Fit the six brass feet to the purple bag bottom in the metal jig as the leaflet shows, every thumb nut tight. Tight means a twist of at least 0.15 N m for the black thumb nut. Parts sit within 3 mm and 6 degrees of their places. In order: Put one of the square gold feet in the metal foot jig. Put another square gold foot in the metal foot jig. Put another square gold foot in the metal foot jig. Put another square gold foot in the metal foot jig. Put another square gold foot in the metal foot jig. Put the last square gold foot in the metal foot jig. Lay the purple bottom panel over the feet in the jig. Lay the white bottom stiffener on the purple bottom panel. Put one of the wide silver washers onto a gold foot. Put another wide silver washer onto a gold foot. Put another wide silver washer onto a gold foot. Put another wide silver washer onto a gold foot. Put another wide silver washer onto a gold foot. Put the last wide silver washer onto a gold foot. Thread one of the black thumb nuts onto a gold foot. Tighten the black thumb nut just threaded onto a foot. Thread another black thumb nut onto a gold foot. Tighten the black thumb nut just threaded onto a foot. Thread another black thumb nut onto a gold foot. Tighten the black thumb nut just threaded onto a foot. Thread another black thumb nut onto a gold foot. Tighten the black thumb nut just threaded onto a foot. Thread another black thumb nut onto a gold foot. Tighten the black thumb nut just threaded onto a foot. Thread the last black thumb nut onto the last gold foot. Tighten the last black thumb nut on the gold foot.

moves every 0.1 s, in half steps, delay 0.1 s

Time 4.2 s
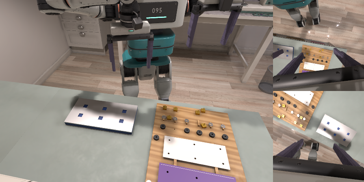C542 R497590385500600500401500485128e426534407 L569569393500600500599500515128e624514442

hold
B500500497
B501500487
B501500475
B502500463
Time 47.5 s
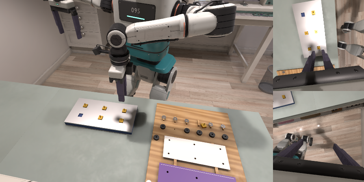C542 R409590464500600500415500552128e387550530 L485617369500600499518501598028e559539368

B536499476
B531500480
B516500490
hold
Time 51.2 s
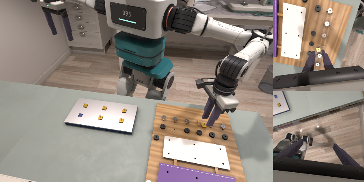C542 R401591460500600500418500557128e383550527 L575634351500600500481500598028e627572406

L500500500500414500500
L502500500500408500500e500506502
L502500500500404500500
L500500500500404500500e500506502
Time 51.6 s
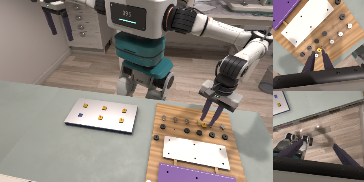C542 R401591460500600500418500557128e383551527 L575634351500600500418500558028e627573406

L500500500500404500500
L500500500500404500500e500506502
L500500500500404500500
L500500500500404500500
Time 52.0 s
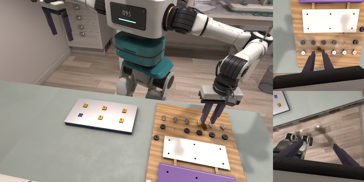C542 R401591460500600500418500557128e383550527 L575634351500600500401500487028e626574406

L500500502500404500500e500506502
L500498502500404500500
L500500500500404500500e500508502
L500500500500404500500
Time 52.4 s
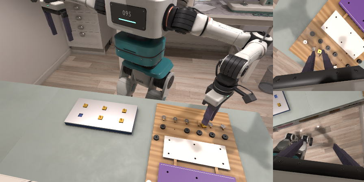C542 R401591460500600500418500557128e383550527 L575634351500600500429500430028e626574406

L502500500500402500500e500506502
L502500500500404500500
L500500500500414500500
L500500500500430500500
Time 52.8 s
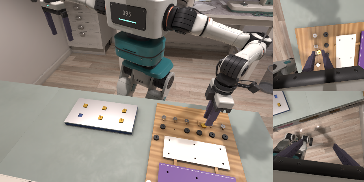C542 R401591460500600500418500557128e383550527 L575634351500600499494499400028e626575406

L500500500500460500500
hold
hold
L500510500500498500500
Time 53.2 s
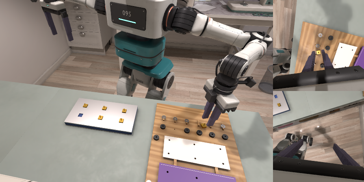C542 R401591460500600500418500557128e383550527 L575634351500600499519499402028e626575406

L502520500500496500500
L502526500
L500528502
L500522500
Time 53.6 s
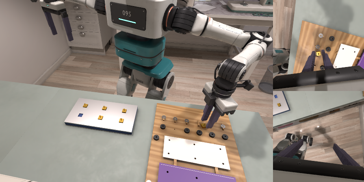C542 R401591460500600500418500557128e383550527 L575639352500600499521499402028e627574407

L500514500
L500506500
hold
hold
L500500500500498500472
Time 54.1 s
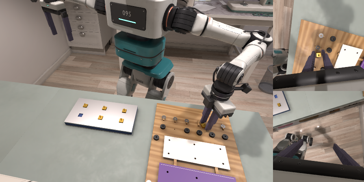C542 R401591460500600500418500557128e383550527 L576641352500600499521499402028e627574407

hold
hold
hold
hold
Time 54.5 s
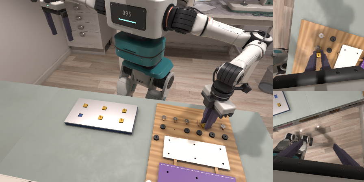C542 R401591460500600500418500557128e383550527 L576641352500600499522499402017e627574407

hold
L500492500
L500476500500502500500
L490460501500508500500
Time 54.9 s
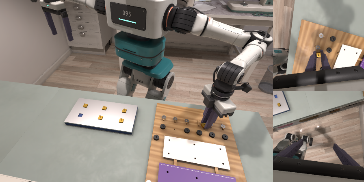C542 R401591460500600500418500557128e383550527 L576639352500600499521499402017e627574407

L473448503502520500500
L451450504502530500500
L429468505500534500500
L414486507500534500500
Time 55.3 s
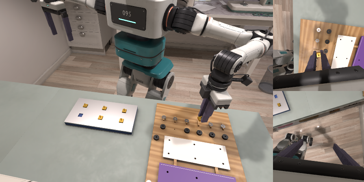C542 R401591460500600500418500557128e383550527 L565629352500600499501499400017e624569398

L410496508502534500500
L410498506500536500500
L412500507500536502500
L412500507502534502500
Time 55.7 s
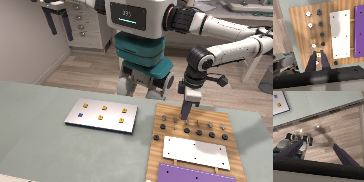C542 R401591460500600500418500557128e383550527 L548628354501600499477500403017e617561386

L410500506500534502500e438454435
L410500506500536502500e427454438
L410498506500536502500e421458443
L410500506500534502500
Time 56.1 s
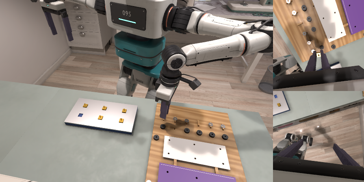C542 R401591460500600500418500557128e383550527 L525628356501600500449500414017e598549367

L410500506500534502500
L410500506500534502500
L411500504500534502500
L411498504500536502500
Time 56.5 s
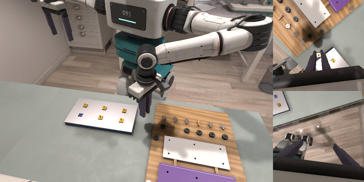C542 R401591460500600500418500557128e383550527 L505628357501600500428500431017e578544358

L412500507500536502500e414488481
L410500506500534502500e413488487
L410500506500534502500
L410500506500534502500
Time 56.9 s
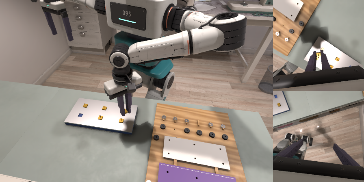C542 R401591460500600500418500557128e383550527 L488628358501600500413500450017e562542355

L412500507500534502500
L412498507500536502500
L411498504500536502500
L411500504500534502500
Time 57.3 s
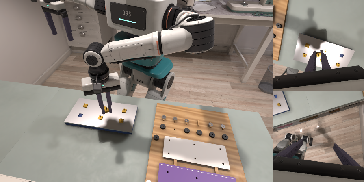C542 R401591460500600500418500557128e383550527 L465628360501600500402501479017e538544356

L410500506498534502500
L410504506498534502500
L413508505498534502500
L427520504500530502500
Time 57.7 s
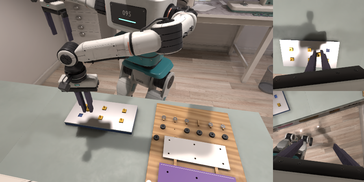C542 R401591460500600500418500557128e383550527 L448629362501600500400501502017e524547360

L449532503500522502500
L470536498498514502500
L488530496
L498520498
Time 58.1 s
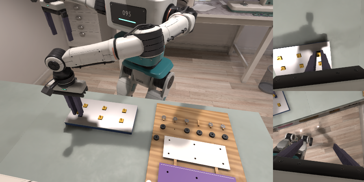C542 R401591460500600500418500557128e383550527 L438636362500600500402500517017e511554366

hold
L502502500
hold
hold
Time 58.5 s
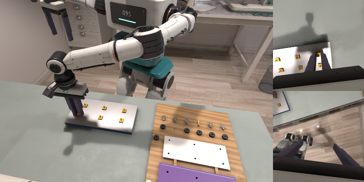C542 R401591460500600500418500557128e383550527 L438637362500600500401500517017e511555366

L500502500
L502504500
L502506500
L500508500
L500508500
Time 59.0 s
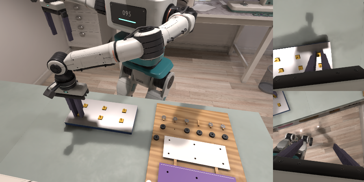C542 R401591460500600500418500557128e383550527 L438638362500600499401500517017e511555366

L500508500
hold
hold
L500502500500500500511
hold
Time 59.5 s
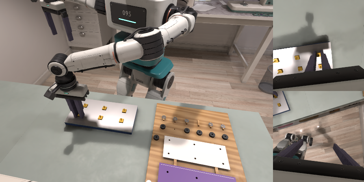C542 R401591460500600500418500557128e383550527 L438639362500600500401500517017e511556366

hold
hold
L500498500
L500484500
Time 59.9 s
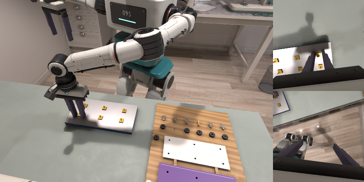C542 R401591460500600500418500557128e383550527 L438640362500600500401500517028e511556366

L504466497500502500500
L522454485500514500500
L544450472500526500500
L566464458500532500500
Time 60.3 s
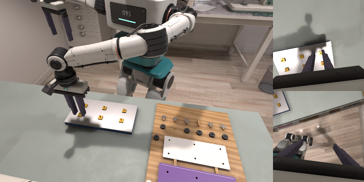C542 R401591460500600500418500557128e383550527 L441632360500600499403500524028e514552364

L579484450500534500500
L584496446502536498500e578492472
L586498447502536498540e578490478
L586500447500534498540
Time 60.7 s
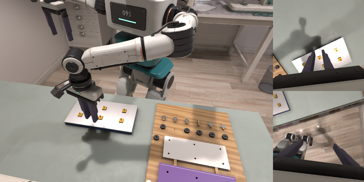C542 R401591460500600500418500557128e383550527 L459628349499600500413500549028e531549357

L586500445500534498540
L586500445500536500540
L584500446500536500540
L584500446500536498540
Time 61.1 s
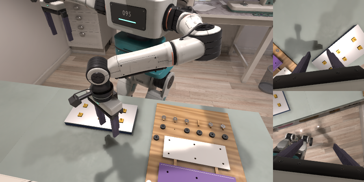C542 R401591460500600500418500557128e383550527 L480628335499600500432500573078e553549354

L584500445500536498540
L586500445500536500522
L586500447500536500500
L586500447500536498500
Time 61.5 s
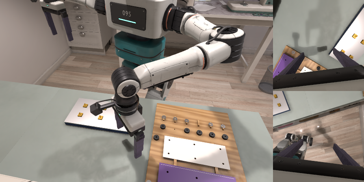C542 R401591460500600500418500557128e383550527 L499628323499600500455500589122e567551355

L584500445498534498500
L584500445498534500500e545498512
L586500447500536500500
L586500445500536500500
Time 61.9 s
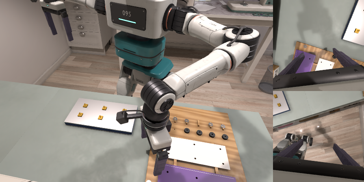C542 R401591460500600500418500557128e383550527 L518628311499600500481500598122e577552357

L586502445500536498500
L584502446498536498500
L581502448498534500500
L571510453500530500500
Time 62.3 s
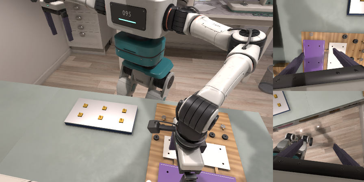C542 R401591460500600500418500557128e383550527 L537628299499600500508500600122e582554358

L557520463500524498500
L531526478498514498500
L511526491
L502516498
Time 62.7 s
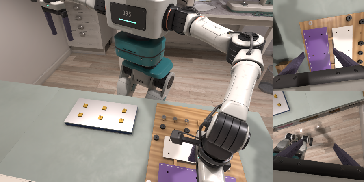C542 R401591460500600500418500557128e383550527 L545633293500600500520500598122e582556358

hold
L500500500
hold
L500502500
L498508500
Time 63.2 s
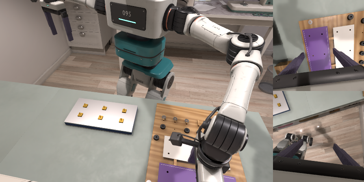C542 R401591460500600500418500557128e383550527 L545634293500600500519500598122e582557358

L496518499
L496524497
L498526498
L500520500
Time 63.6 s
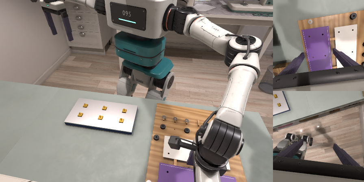C542 R401591460500600500418500557128e383550527 L545638293500600500519500598122e581558358

L500512502
hold
L500502500
hold
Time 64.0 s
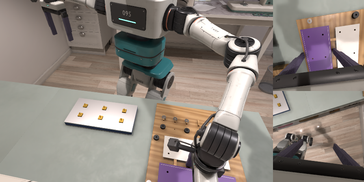C542 R401591460500600500418500557128e383550527 L545641293500600500519500598122e581559358

L500500500500500500482
hold
hold
hold
hold
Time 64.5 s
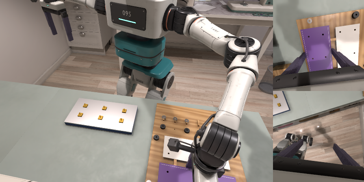C542 R401591460500600500418500557128e383550527 L545641293500600500519500598109e581559358

hold
L500492500500500500494
L500476500
L489458507
L473444523
L454448540e509472505
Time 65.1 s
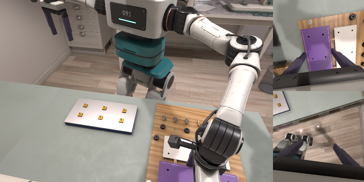C542 R401591459500600500418500557128e383550527 L543634294500600500519500598109e582556358

L436468556e504478503
L425488565e500488502
L423498566502498500500e490494497
L420500568e483496494
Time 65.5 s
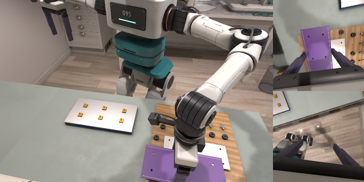C542 R401591460500600500418500557128e383550527 L529628307501600499519501598109e582553359

L420500568e479494493
L421500566e469492490
L423500566
L423500566
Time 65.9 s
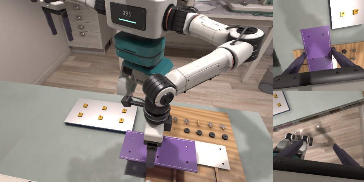C542 R401590460500600500418500557128e383550527 L511628322501600499518500598109e576551356

L421500566
L420500568
L422502568502498502500
L421500566e438488494
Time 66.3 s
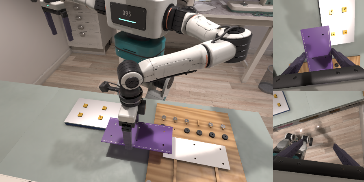C542 R401591460500600500418500557128e383550527 L494628337501600500518500598109e564551354

L421498566
L423498566500500500500
L423502566
L423502566
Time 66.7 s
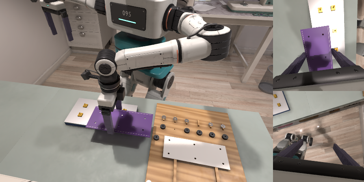C542 R401591460500600500418500557128e383550527 L476628352500600500517500599109e548549354

L423502566
L432510558
L448520544
L468524526
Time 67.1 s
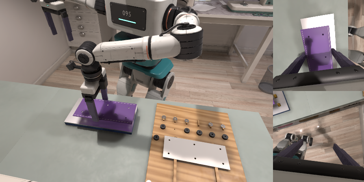C542 R401591460500600500418500557128e383550527 L460630366501600500517500599109e532550357

L487524510
L498518502
hold
hold
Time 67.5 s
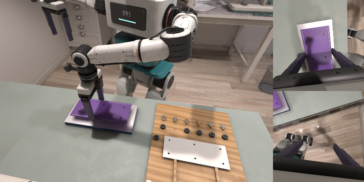C542 R401591459500600500418500557128e383550527 L458634368500600500517500599109e530552357

hold
L500504500500498500500
L500508500
L500510500
L500510500
